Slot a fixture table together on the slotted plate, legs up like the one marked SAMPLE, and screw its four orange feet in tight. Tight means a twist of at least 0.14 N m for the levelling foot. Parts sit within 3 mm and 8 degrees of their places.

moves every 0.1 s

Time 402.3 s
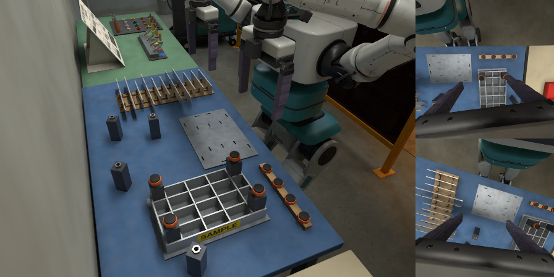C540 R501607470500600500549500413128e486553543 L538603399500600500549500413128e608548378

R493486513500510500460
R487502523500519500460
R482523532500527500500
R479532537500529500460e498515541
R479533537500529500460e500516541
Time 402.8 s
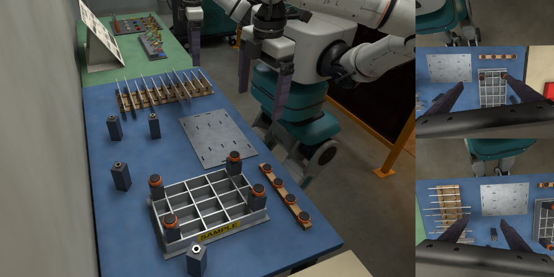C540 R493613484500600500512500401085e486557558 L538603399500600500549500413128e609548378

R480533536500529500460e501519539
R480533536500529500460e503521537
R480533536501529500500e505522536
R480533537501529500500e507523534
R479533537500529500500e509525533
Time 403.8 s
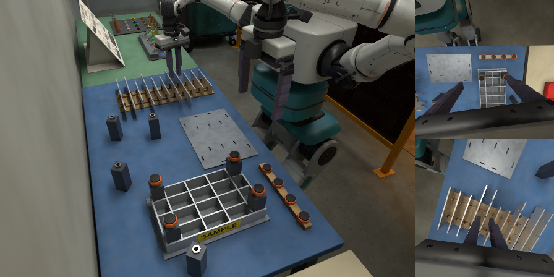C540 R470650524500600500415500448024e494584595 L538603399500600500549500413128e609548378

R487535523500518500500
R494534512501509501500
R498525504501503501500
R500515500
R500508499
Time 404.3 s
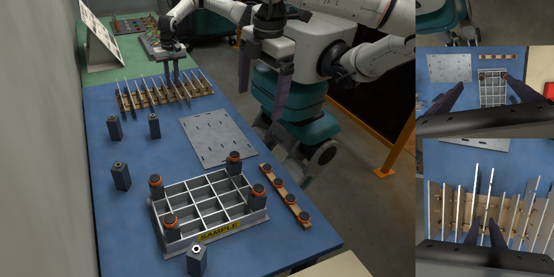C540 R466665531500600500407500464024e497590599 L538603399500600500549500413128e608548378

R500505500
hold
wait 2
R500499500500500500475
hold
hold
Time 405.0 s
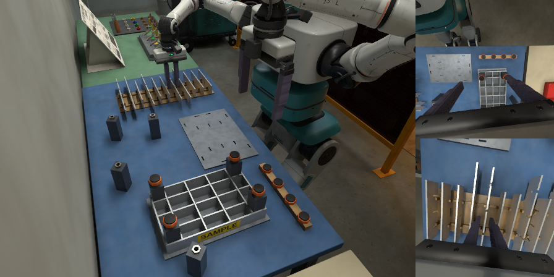C540 R466666531500600500407500463019e497590599 L538603399500600500549500413128e608548378

hold
hold
hold
R500493499
R501479497
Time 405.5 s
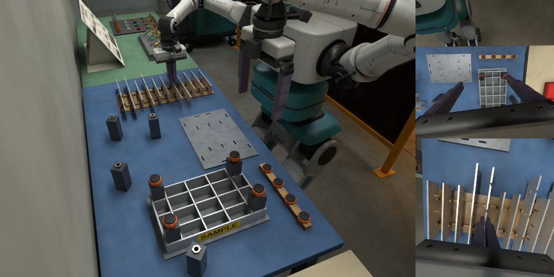C540 R466664531500600500407500464004e497590599 L538603399500600500549500413128e608548378

R506473485
R514480468
R518488456
R520495453
R521499453e477482461
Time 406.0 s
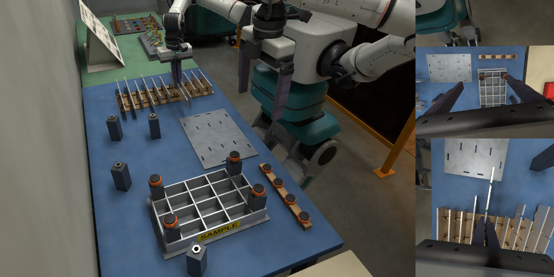C540 R475657511500600501407500464004e487582586 L538603399500600500549500413128e608548378

R521500452e479482457
R521500452e481486454
R521501451e484488452
R520500451e487490450
R520500452e491491449
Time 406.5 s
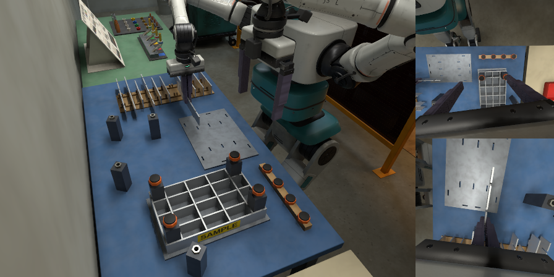C540 R486657487500600501407500464004e478574559 L538603399500600500549500413128e608548378

R520500452e495493449
R521500452e498496449
R521500452e501498451
R520500452e505499451
R518504458e507502456
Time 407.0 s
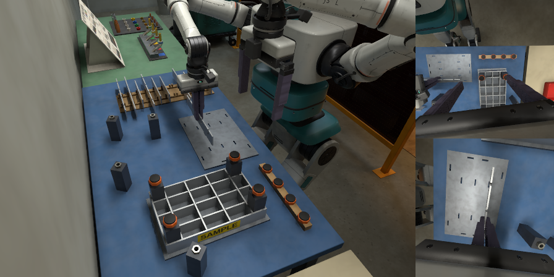C540 R498658458500600501407501464004e478572530 L538603399500600500549500413128e608548378

R514511468e506506466
R508515480
R503514492
R499509498
R499505500
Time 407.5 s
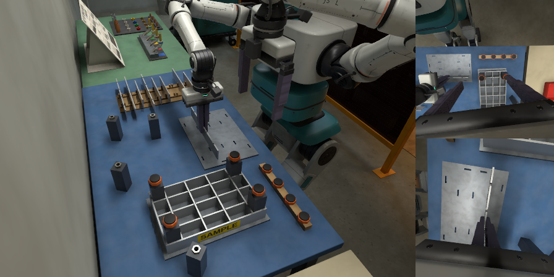C540 R501665451500600501407500464004e479576519 L538603399500600500549500413128e608548378

R500502500
R500500501
hold
hold
hold
R500500500
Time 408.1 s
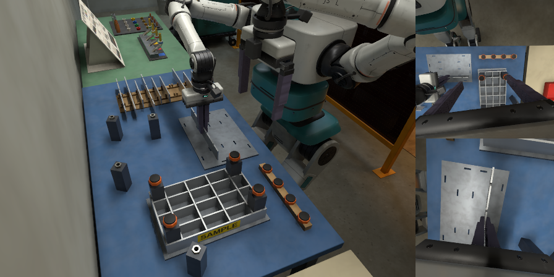C540 R502666451500600501407500463004e479576519 L538603399500600500549500413128e608548378

R500501501
R500503501
R500505500
R500506500
R500506500
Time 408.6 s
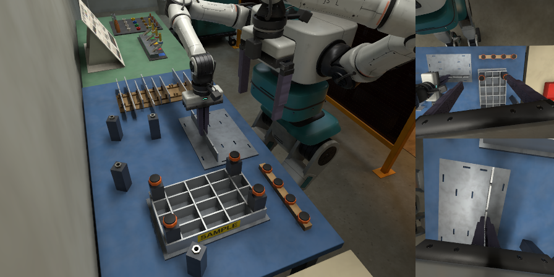C540 R501668451500600500407500463004e479577518 L538603399500600500549500413128e608548378

hold
hold
hold
R500504500500500500520
hold
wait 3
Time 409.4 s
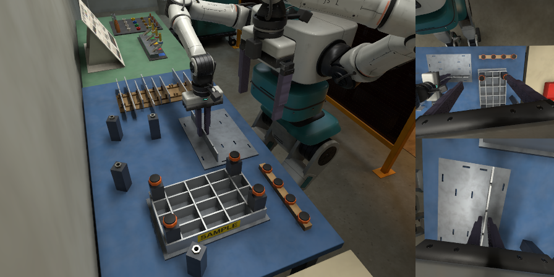C540 R501669451500600500407500463015e479578518 L538603399500600500549500413128e608548378

hold
R500491501
R499478501
R492472509
R481476523
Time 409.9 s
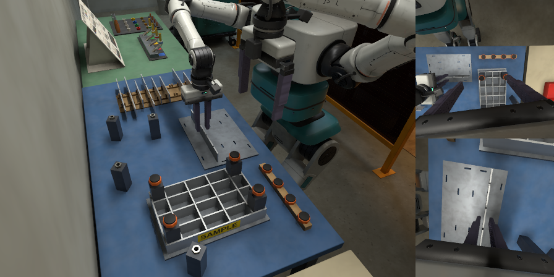C540 R501663452500600500407500463024e479574522 L538603399500600500549500413128e608548378

R471484533
R467492537e495496542
R467498539
R467499538
R466499538
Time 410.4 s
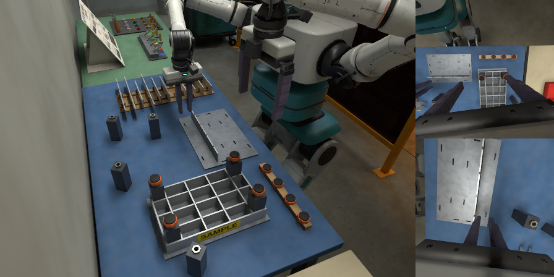C540 R482657472500600500407500463024e476574546 L538603399500600500549500413128e609548378

R466499538
R466499539
R466499539e507504535
R466499538
R467498537
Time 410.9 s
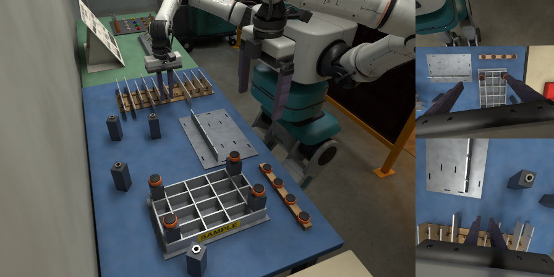C540 R463656494500600500407500463024e479577566 L538603399500600500549500413128e609548378

R467499538
R466499539
R466500539
R467501538e508504517
R473508531
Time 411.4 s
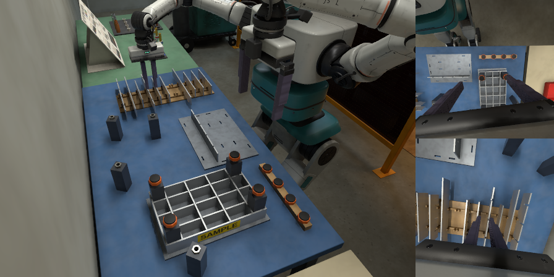C540 R447656513500600500407500463024e483582579 L538603399500600500549500413128e609548378

R483520518
R492525508
R498519503
R500511501
R500506500
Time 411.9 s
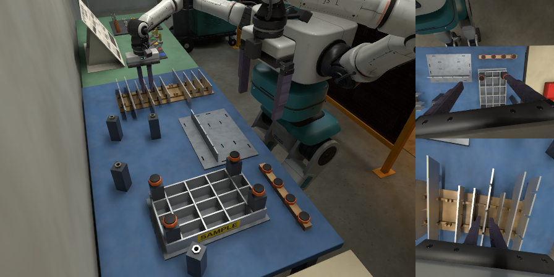C540 R440666520500600500407500463024e483586580 L538603399500600500549500413128e608548378

R500503499
R500501499
hold
hold
R500500500500500500476
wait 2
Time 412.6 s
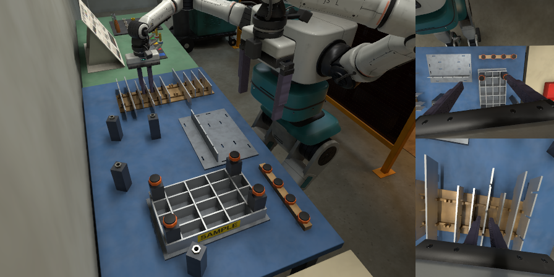C540 R440667520500600500407500463019e483586580 L538603399500600500549500413128e608548378

hold
hold
hold
R500492500
R500479500
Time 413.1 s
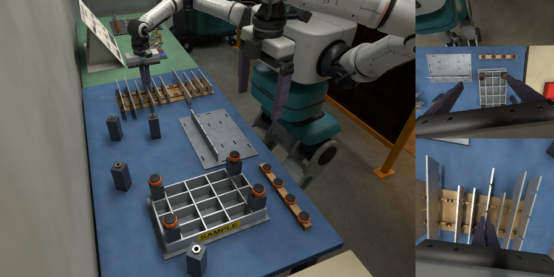C540 R440665520500600500407500463004e483586580 L537603399500600500549500413128e608548378

R506469493
R518467483
R528474475500500500500e500485494
R534486470
R536495467
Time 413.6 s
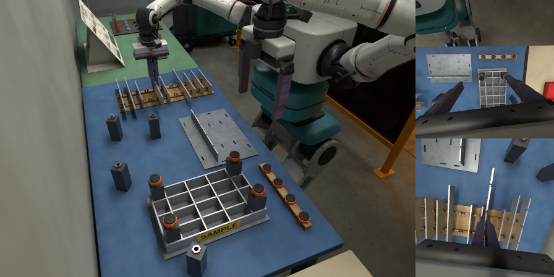C540 R451652510499600500407500464004e483579578 L538603399500600500549500413128e608548378

R537499466
R537499465
R537499466e493489476
R537499466e494487473
R537499467
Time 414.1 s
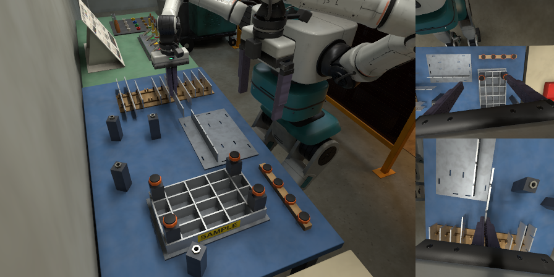C540 R474652490500600501407500464004e479574565 L538603399500600500549500413128e608548378

R537499466
R537499466
R538499466
R538499467e500490460
R537499467e503490458
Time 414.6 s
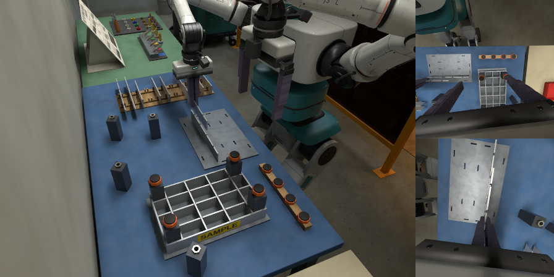C540 R495652471500600501407500464004e477570544 L538603399500600500549500413128e608548378

R536498466e505493457
R537501467e507496457
R536506467e509499456
R528515475e507504464
R514525487
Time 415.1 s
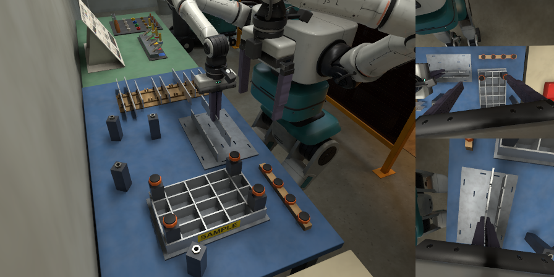C540 R513657455500600501407500464004e481568521 L538603399500600500549500413128e608548378

R504526496
R500519500
R500511501
R500505500
R499502500
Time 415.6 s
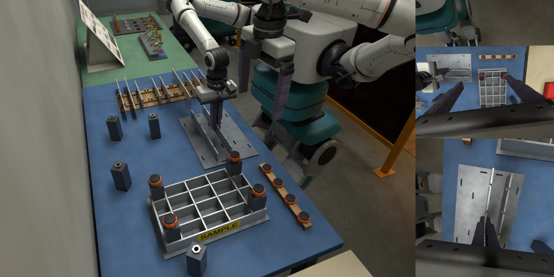C540 R513666455500600500407500464004e480573518 L538603399500600500549500413128e608548378

hold
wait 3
R500500500
R500503500
R500505500
R500506500
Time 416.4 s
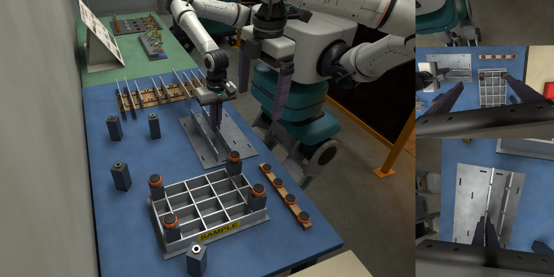C540 R513667455500600500407500464004e480574517 L538603399500600500549500413128e608548378

R500506500
R500503500
R500501500
hold
hold
R500502500500500500520
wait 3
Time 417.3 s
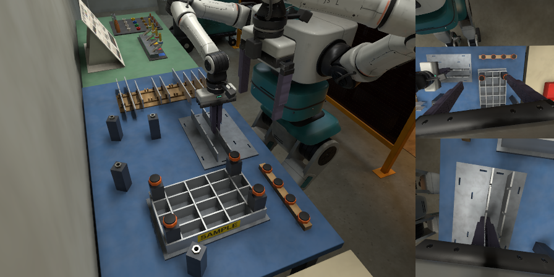C540 R513669455500600500407500464004e480575517 L538603399500600500549500413128e608548378

hold
hold
R499491501
R498476502
R487471507
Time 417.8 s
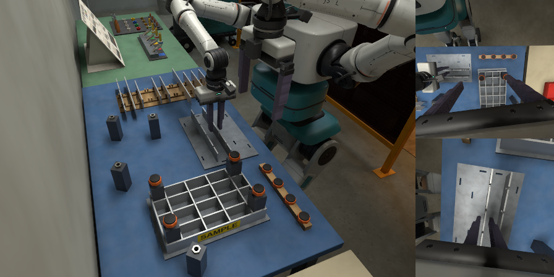C540 R512666455500600500407500464024e480573519 L538603399500600500549500413128e608548378

R470477517
R457486524
R453494527e494501539
R452498527e496502536
R452499526
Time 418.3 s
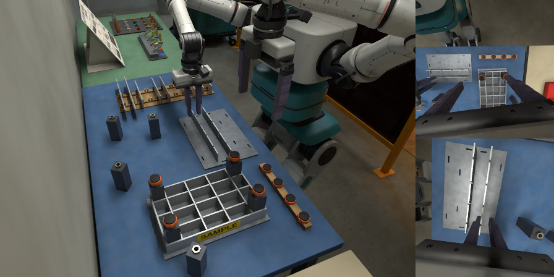C540 R490657467500600500407500463024e477572539 L538603399500600500549500413128e608548378

R452499527
R453500528
R452500527
R452499526
R452499526
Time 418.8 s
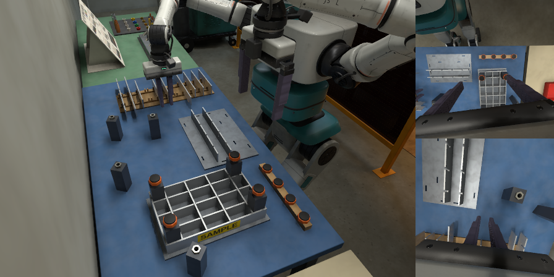C540 R463657482501600500407500463024e476577555 L538603399500600500549500413128e609548378

R452499527e502504514
R452499527e501503509
R452498527e500505506
R453499527e499506503
R453500526e498506498
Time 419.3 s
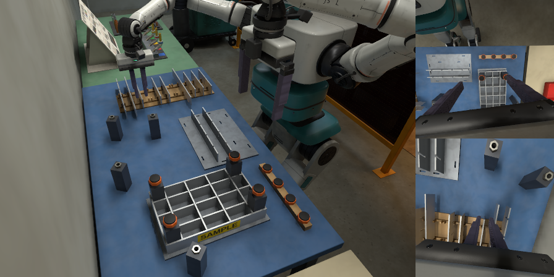C540 R437656497501600500407501464024e476580560 L538603399500600500549500413128e609548378

R452500526
R452500526
R460508521
R475521513
R487525506
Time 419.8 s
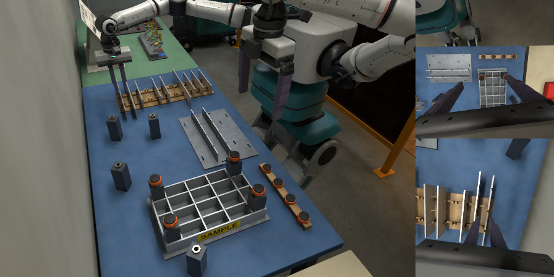C540 R415660509501600500407501464024e474586554 L538603399500600500549500413128e609548378

R495519502
R499511500
R500506499
R500503499
hold
